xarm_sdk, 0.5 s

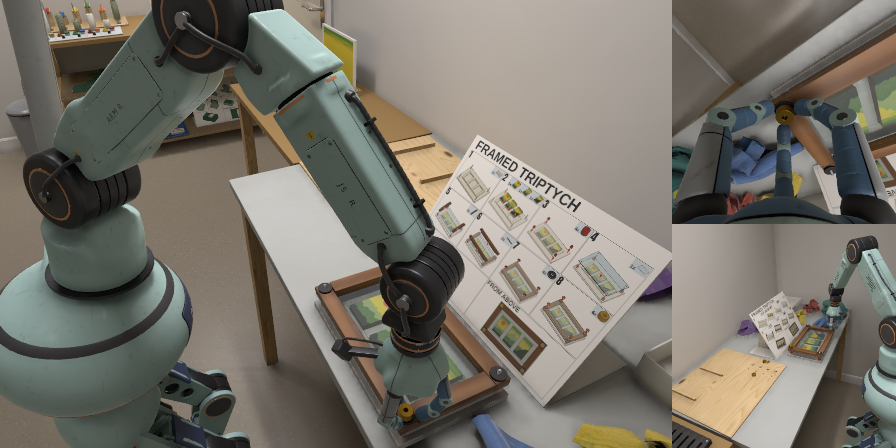R 308 -409 876, 1 0 -100, 89 45 0, 28, tips 0 -22 146, 19 11 147, -19 11 147. Base. Camera 63 -712 1478, 34 73 -59, 91 -42 -1
arm.set_servo_cartesian([307.8, -408.8, 875.9, 179.8, 0.3, 116.5])
arm.set_gripper_position(166)
arm.move_thumb(0.0, -21.6, 146.3)
arm.move_index(19.2, 11.0, 146.9)
arm.move_middle(-19.2, 10.8, 146.7)
base.move(0.0, 0.0, 0.0)

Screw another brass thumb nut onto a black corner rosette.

arm.set_servo_cartesian([309.3, -410.5, 875.8, 180.2, 0.1, 179.7])
arm.move_thumb(0.0, -21.1, 146.3)
arm.move_index(19.3, 11.0, 146.8)
arm.move_middle(-18.5, 10.8, 146.6)
base.move(0.1, 0.0, 0.0)
